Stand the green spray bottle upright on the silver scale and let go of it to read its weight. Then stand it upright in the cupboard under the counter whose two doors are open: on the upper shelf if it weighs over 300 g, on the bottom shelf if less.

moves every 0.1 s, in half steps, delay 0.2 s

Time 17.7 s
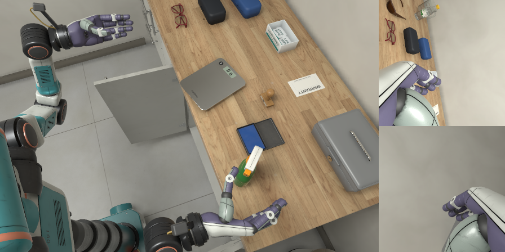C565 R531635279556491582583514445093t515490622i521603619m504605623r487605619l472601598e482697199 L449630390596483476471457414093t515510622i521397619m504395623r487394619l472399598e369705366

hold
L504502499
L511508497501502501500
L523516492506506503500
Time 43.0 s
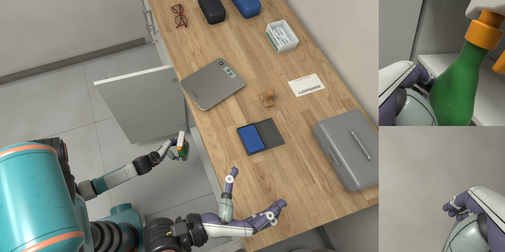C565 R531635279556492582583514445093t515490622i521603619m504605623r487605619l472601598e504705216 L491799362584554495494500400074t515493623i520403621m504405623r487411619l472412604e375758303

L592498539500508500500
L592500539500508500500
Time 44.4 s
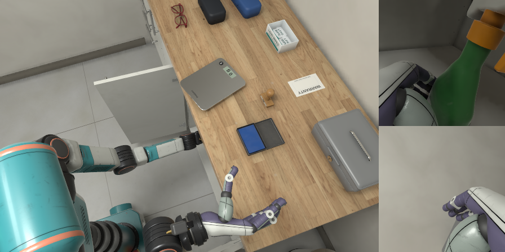C565 R531635279556492582583514445093t515490622i521603619m504605623r487605619l472601598e504706216 L539806382583554484480500402074t516493623i521403621m504405623r487411620l472412604e426751333

L499502499500500500500t499501500i499500500l500498499
Li500499500m500499500r500499500l500497499
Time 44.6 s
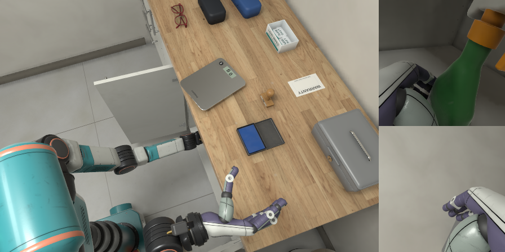C565 R532635279556492582582514445093t515490622i521603619m504605623r487605619l472601598e504706216 L539806382583553483480500402077t516495623i521403621m504404623r487411620l472411604e427751333

Lt499499500m500499500r500498500
Lt499501500i500499500m500497500r500497500l499497498
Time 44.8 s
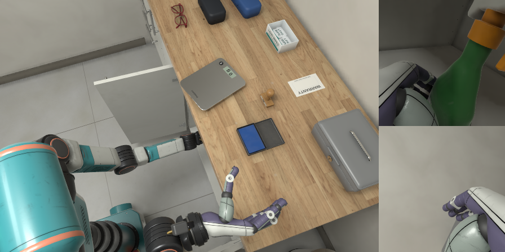C565 R532635279556492582582514445093t515490622i521603619m504605623r487605619l472601598e504706216 L539807382583553483480501402079t516497623i521401621m504403623r487410620l472410604e427751333

Lt499506499i500498499m500494500r500492500l500496498
Lt499513498i500497499m500493500r500489500l500493496
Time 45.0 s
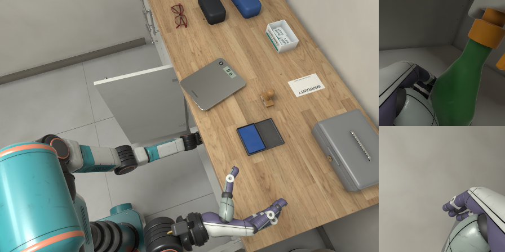C565 R532635279556492582582514445093t515490622i521603619m504605623r487605619l472601598e504706216 L539807382583554483480500402080t516497623i521400620m504402623r487408620l472408603e427751333

Lt500513499i500497499r501492501l500493497
Lt500508500m500497500l500494497
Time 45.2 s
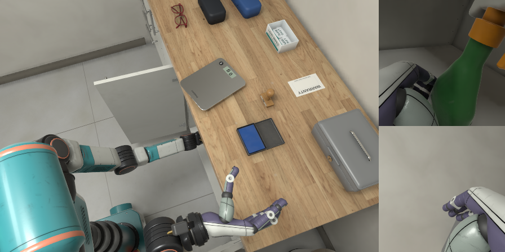C565 R532635279556492582582514445093t515490622i521603619m504605623r487605619l472601598e504706216 L539807382583554483480500402093t515505622i521398620m504397623r487400620l472403601e427751333

Lr500497500
Li500499500r500497499
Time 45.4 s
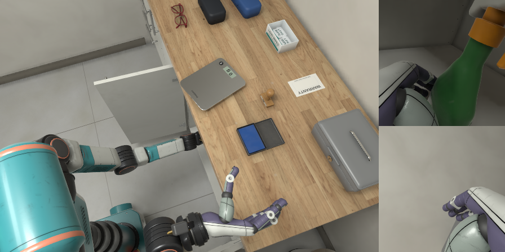C565 R532635279556492582582514445093t515490622i521603619m504605623r487605619l472601598e504706216 L539807382583554483480500402093t515510622i521397619m504396623r488398620l471400599e427751333

Lr500497499
R499500501 L499500501
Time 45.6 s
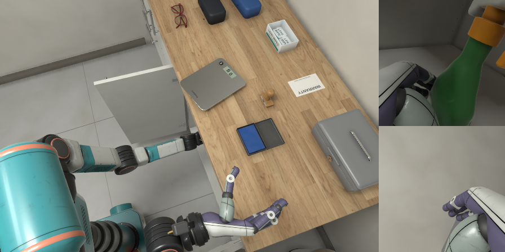C565 R531635278556491582582514445093t515490622i521603619m504605623r487605619l472601598e504706216 L539807381583554483479500402093t515510622i521397619m504395623r488396620l471399598e427751333

L497500503
R499498501
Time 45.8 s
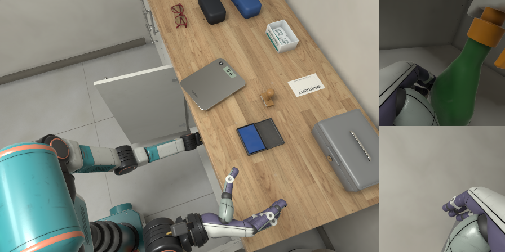C565 R532635279556492582582514445093t515490622i521603619m504605623r487605619l472601598e504706216 L539807382583554483480500402093t515511622i521397619m504395623r488394619l471398598e427751333

L497498503
L491498503
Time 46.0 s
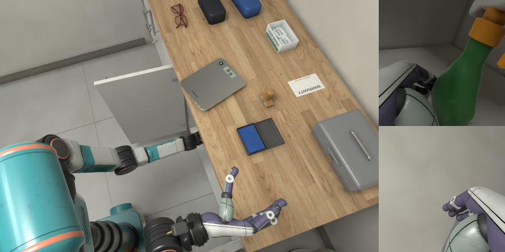C565 R531635279556491582583514445093t515490622i521603619m504605623r487605619l472601598e504706216 L539807382583554483480500402093t515511622i521397619m504395623r488394619l471398598e427751333

L483496503
L472492505
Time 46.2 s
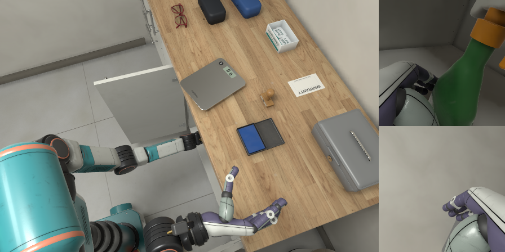C565 R532635279556492582583514445093t515490622i521603619m504605623r487605619l472601598e504706216 L538807382583553483480500402093t515511622i521397619m504395623r488394619l471398598e426751333

L457492508
L446490508
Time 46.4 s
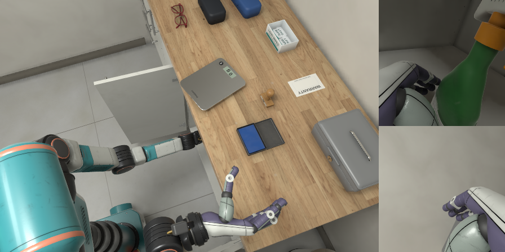C565 R532635279556491582583514445093t515490622i521603619m504605623r487605619l472601598e504706216 L535806383583554483480500402093t515511622i521397619m504395623r488394619l471398598e422753334

L436488509
L429486508
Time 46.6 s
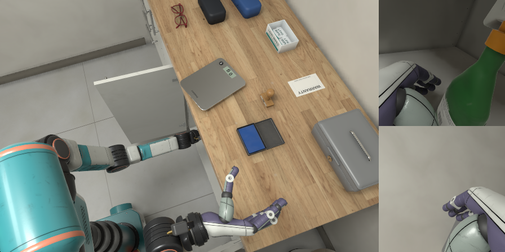C565 R532635279556491582583514445093t515490622i521603619m504605623r487605619l472601598e504706216 L527805384583554483480500402093t515511622i521397619m504395623r488394619l471398598e414755336

L422482504
L415478499
